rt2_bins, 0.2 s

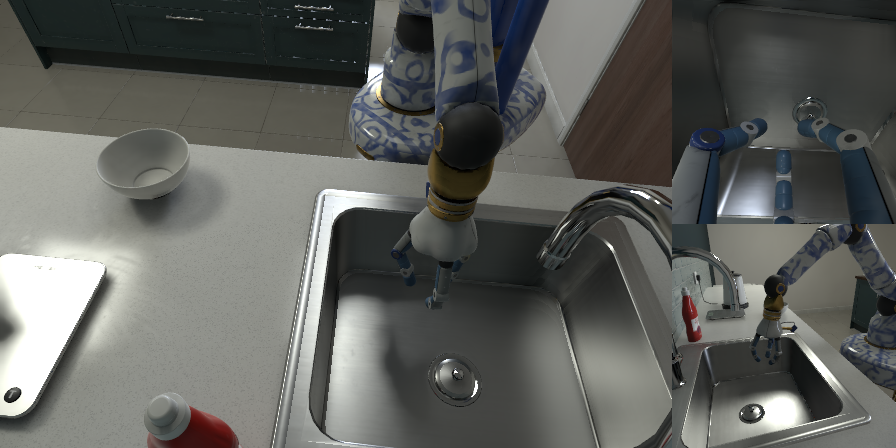R 420 388 911, 11 14 -98, -35 93 9, 38, tips 0 -29 147, 22 13 147, -22 13 147. Camera 754 547 1454, -42 -48 -77, -77 63 3

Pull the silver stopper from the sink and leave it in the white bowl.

0 125 153 100 132 126 135 200 128 126 128 128 129 128 128 129 128
